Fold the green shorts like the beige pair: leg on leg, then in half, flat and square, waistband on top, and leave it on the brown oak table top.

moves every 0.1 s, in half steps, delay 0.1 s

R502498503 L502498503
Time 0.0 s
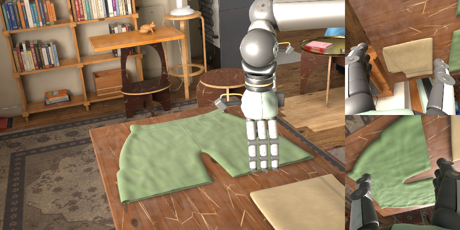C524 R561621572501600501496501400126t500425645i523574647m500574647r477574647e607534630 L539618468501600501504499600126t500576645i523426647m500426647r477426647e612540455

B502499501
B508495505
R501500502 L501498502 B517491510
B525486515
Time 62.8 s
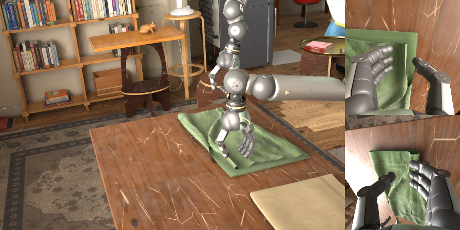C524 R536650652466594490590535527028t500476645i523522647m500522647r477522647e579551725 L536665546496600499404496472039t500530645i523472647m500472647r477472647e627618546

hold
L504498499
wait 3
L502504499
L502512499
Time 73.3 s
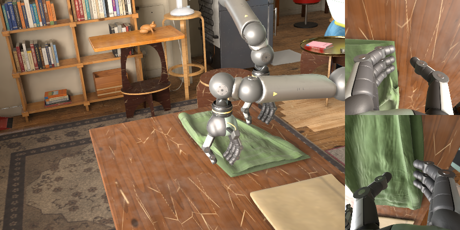C524 R562661598492600496591509541044t500468645i523530647m500530647r477530647e550562666 L524663536496600499404496472030t500525645i523477646m500477646r477477647e616612542

R501498502
hold
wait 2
R503508500502498499500
R504518502502498496500
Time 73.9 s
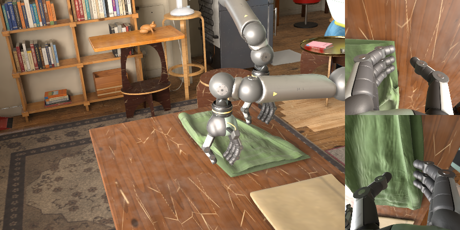C524 R562661599492600496591509541044t500468645i523530647m500530647r477530647e550562667 L524663536496600499404496472030t500525645i523477646m500477646r477477647e616612542

R506526501504498495500
R504528502504498495500
R506530501504498495500
R506530501501496494500
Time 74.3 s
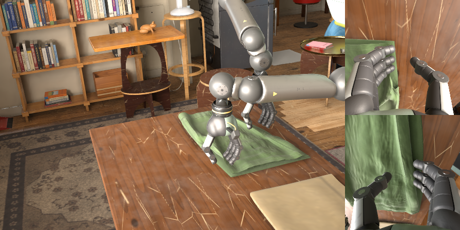C524 R563667599495600498590505543044t500468645i523530647m500530647r477530647e551565665 L524663536496600499404496472030t500525645i523477646m500477646r477477647e616612542

R504526499501496494500
R501520502502498496500
R503510500
hold
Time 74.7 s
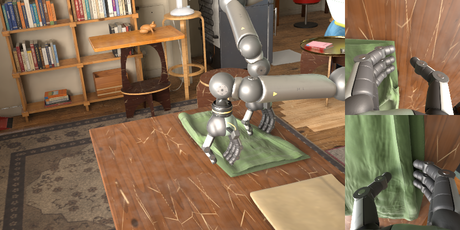C524 R563673599499600499589501545044t500468645i523530647m500530647r477530647e552568664 L524663536496600499404496472030t500525645i523477646m500477646r477477647e616612542

hold
R503498500t500502500i500499500m500499500r500499500
Rt500506498i500497499m500497499r500497499
R503500500t500510498i500495499m500495499r500495499
Rt500510498i500494499m500494499r500495499
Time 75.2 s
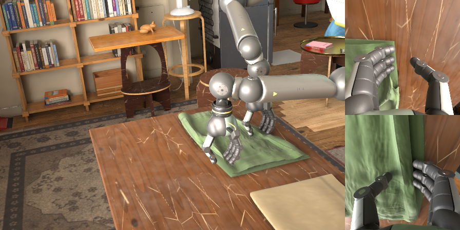C524 R564673599499600499589501545039t500471644i523528646m500529646r477529646e552568664 L524663536496600499404496472030t500525645i523477646m500477646r477477647e616612542

R503498500t500508498i500495499m500495499r500495499
R504498502t500506499i500495500m500495500r500495500
Rt500505499i500496500m500495500r500495500
R504498502t500504500i500496500r500496500
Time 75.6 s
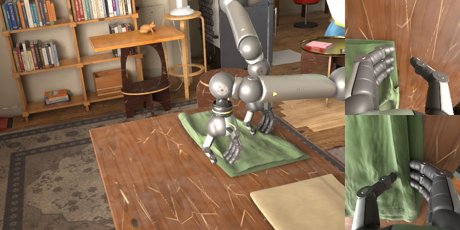C524 R564673599499600499589501545025t500480643i523522646m500523646r477523646e552568664 L524663536496600499404496472030t500525645i523477646m500477646r477477647e616612542

Rt500505499i500496499m500496499r500496499
R503498500i500496500m500496500r500496500
R503498500t500504500
R506500501t500503500i500497500m500497500r500497500
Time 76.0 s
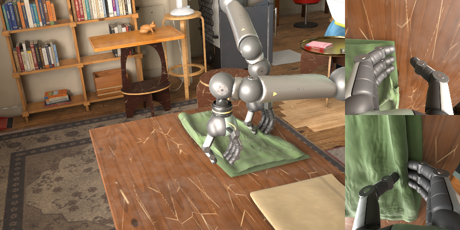C524 R564673599499600499589501545016t500485642i523518645m500518646r477518645e552568664 L524663536496600499404496472030t500525645i523477646m500477646r477477647e616612542

Rt500503500i500497500m500497500r500497500
R504498502t500504499i500497499m500496499r500497499
Ri500497499r500497499
R503498500i500497500m500497500r500497500
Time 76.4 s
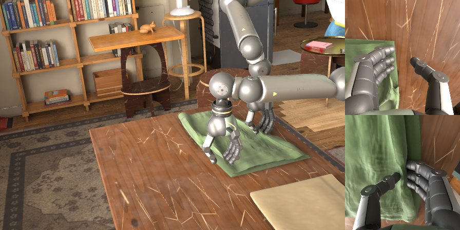C524 R565673600499600499589501545009t500488642i523515645m500515645r477515645e552568664 L524663536496600499404496472030t500525645i523477646m500477646r477477647e616612542

R506500501t500502500m500498500
Rt500502500i500498500m500498500r500498500
R504498502t500503500i500498500m500497500r500498500
Rr500498500
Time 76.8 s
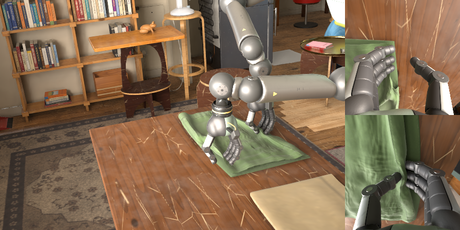C524 R565673600499600499589501545005t500490642i523512645m500513646r477513645e552568664 L524663536496600499404496472030t500525645i523477646m500477646r477477647e616612542

R504498502t500503500i500498500r500498500
R506498501t500503499i500498499m500497499r500497499
Rt500503499i500498499
Rt500503499i500498500m500497499r500498500
hold
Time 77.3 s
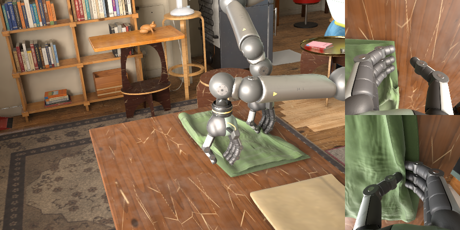C524 R566673600499600499589501545002t500491642i523510645m500511645r477510645e552568665 L524663536496600499404496472030t500525645i523477646m500477646r477477647e616612542

Rt500503499
Rt500504499i500498500r500498500
hold
Rm500496500
hold
Rt500504499i500499500m500495499r500498500
R503498500498500504500
R507496503497500510500t500505498i500498499
R508496504493500515500m500495498r500498499
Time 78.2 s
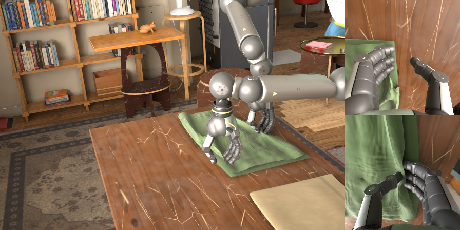C524 R566673600498600499589502545001t500492643i523508645m500511646r477508646e552568665 L524663536496600499404496472030t500525645i523477646m500477646r477477647e616612542

R511494505490500520500t500505498i500498500
R512494506489500523500
R515494507488500524500
R515496507488500524500t500505498
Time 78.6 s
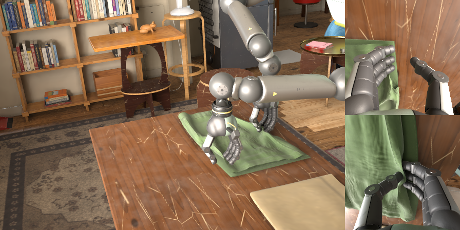C524 R567672601485599492588517545000t500492643i523506645m500511646r477507645e553569669 L524663536496600499404496472030t500525645i523477646m500477646r477477647e616612542

R516498508487500527500r500499500e508512514
R516498506487500527500
R516498506487500527500m500494498
R516498506489500525500t500505498
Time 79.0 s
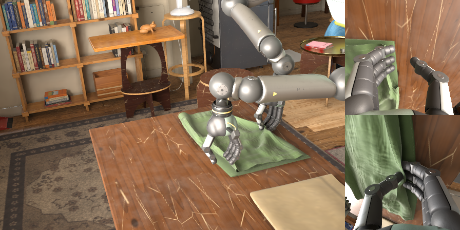C524 R570671602467593483583537542000t500493643i523506645m500510646r477506645e554572672 L524663536496600499404496472030t500525645i523477646m500477646r477477647e616612542

R517500507489500523500
R517500503488500521500
R514500502491500519500r500499500
R507498503494500512500
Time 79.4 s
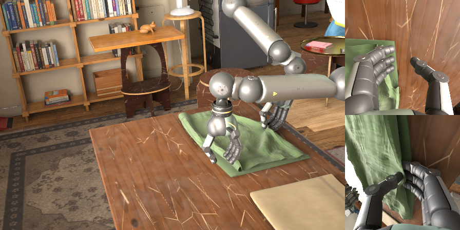C524 R573672603452584475575554538000t500493643i523506645m500510646r477506645e554572670 L524663536496600499404496472030t500525645i523477646m500477646r477477647e616612542

R504498502496500505500
Rt500506498
Ri500499500 L503498500
hold
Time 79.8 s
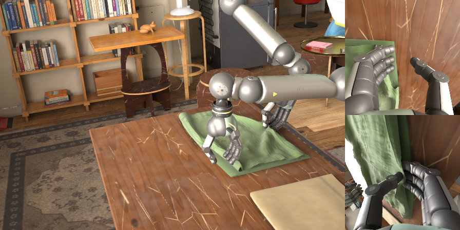C524 R573672604447580473572559536000t500493643i523506645m500510646r477506645e552568663 L524663536496600499404496472030t500525645i523477646m500477646r477477647e616612542

hold
R499500498i500499499m500493498r500499499
R495502496
R495500496t500503498i500501500m500495498r500501500
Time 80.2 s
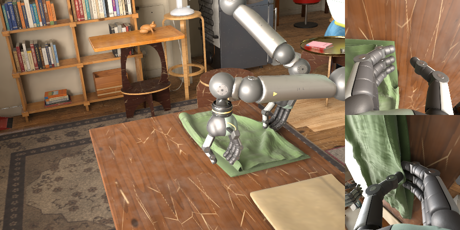C524 R573672604447581473572559536000t500493643i523505645m500511647r477506645e552568663 L524663536496600499404496472030t500525645i523477646m500477646r477477647e616612542

R497498500t500498500i500504501m500498499r500503501
R501496502t500492501i500509502m500503500r500508502
R506494501t500494502i500505502m500501500r500504502
R510494503t500492501i500506501m500504500r500506501
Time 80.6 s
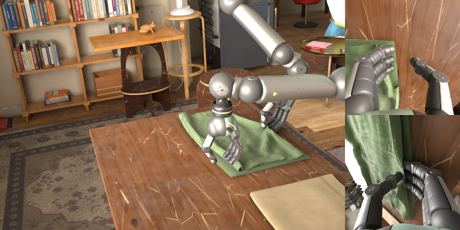C524 R572672604447581473572559536002t500491644i523509646m500511646r477509645e552568663 L524663536496600499404496472030t500525645i523477646m500477646r477477647e616612542

R515494504t500497501i500502500m500502500r500502500
R518494504t500495500i500505500m500505500r500505500
R521494505t500493500i500507500m500507500r500507500
Ri500507500r500507500e501504494
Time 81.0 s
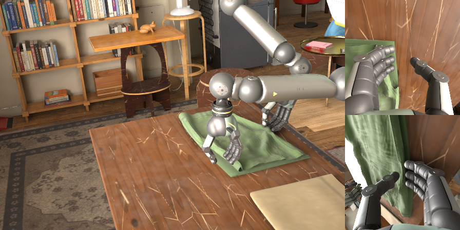C524 R575671604447581473572559536012t500484645i523514646m500514647r477514646e552569664 L524663536496600499404496472030t500525645i523477646m500477646r477477647e616612542

Re497498475
Re496494464
Re499494464
Re500494458
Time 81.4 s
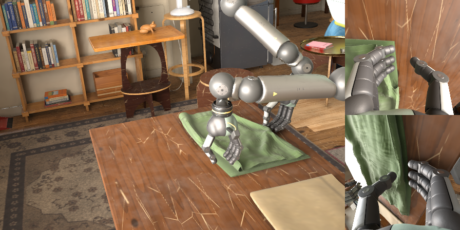C524 R576670605447580473572559536024t500479645i523520647m500520647r477520646e552569660 L524663536496600499404496472030t500525645i523477646m500477646r477477647e616612542

R504500499e499496451
Re501494447
Re501488440
R506498501t500498500i500501500m500502500r500502500e503492446
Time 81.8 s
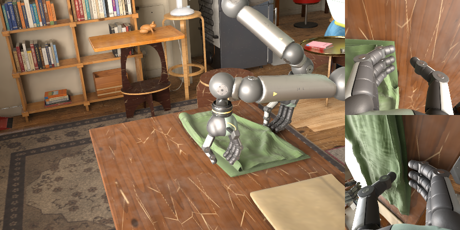C524 R576670605447580473572559536024t500478645i523521647m500520647r477520646e552568650 L524663536496600499404496472030t500525645i523477646m500477646r477477647e616612542

R514496502e506520495
R522492506i500501500r500501500e507544544
R516490508502502496500e507532554
R509488506503504493500e501512539
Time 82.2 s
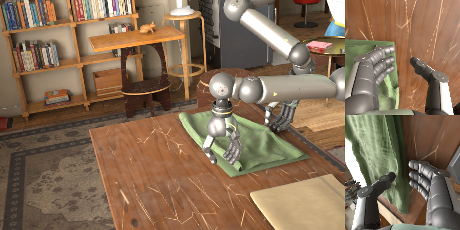C524 R578670605447581473572559536027t500477645i523521647m500522647r477522646e554572649 L524663536496600499404496472030t500525645i523477646m500477646r477477647e616612542

R507484503503504490500e500498524
R504480502505506489500e494494519
R500478503506506488500e490482520
R497476507507506485500e486468522
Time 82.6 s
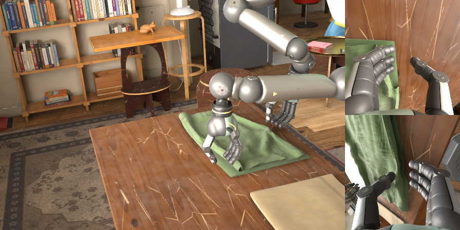C524 R579667606452585477577553535028t500476645i523522647m500522647r477522646e554574656 L524663536496600499404496472030t500525645i523477646m500477646r477477647e616612542

R493474510507506485500
R488472511506508484500
R482472513506508484500
R476470515506506484500
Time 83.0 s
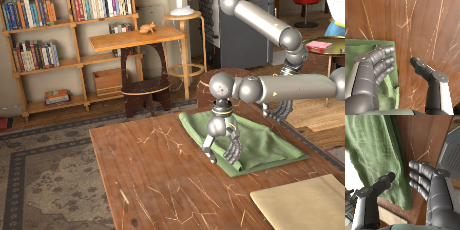C524 R577662608461591484584542533028t500476645i523522647m500522647r477522646e551567661 L524663536496600499404496472030t500525645i523477646m500477646r477477647e616612542

R474470516507506485500
R472470515505506486500
R469472515505506486500
R470474517505506486500
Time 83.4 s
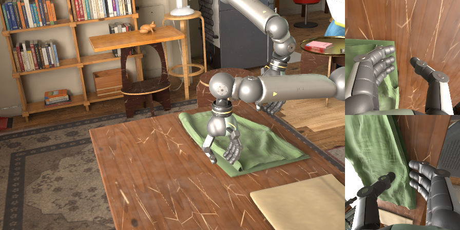C524 R572656612471595489590531531028t500476645i523522647m500522647r477522646e550557672 L524663536496600499404496472030t500525645i523477646m500477646r477477647e616612542

R472476515505506489500
R477480512504504492500
R487490507502502496500
R497496502
